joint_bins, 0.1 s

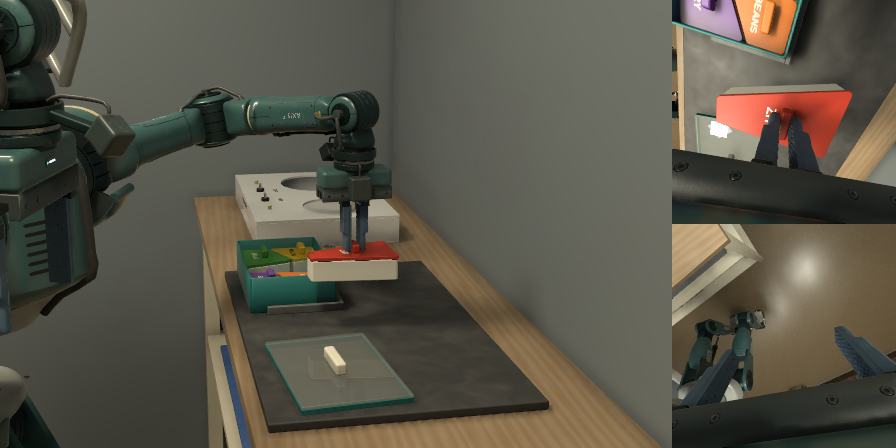R joints 21 132 -5 103 133 -98 6, 291 -442 334, 0 0 -100, 0 -100 0, 110. L joints 102 68 -92 99 -84 97 -36, 447 370 147, 1 0 -100, 92 39 1, 12. Torso joints 391. Base. Camera 643 -1170 603, -14 95 -26, 99 15 0

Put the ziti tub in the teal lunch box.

128 128 128 128 128 128 128 255 129 145 130 135 127 132 118 1 128 128 128 128
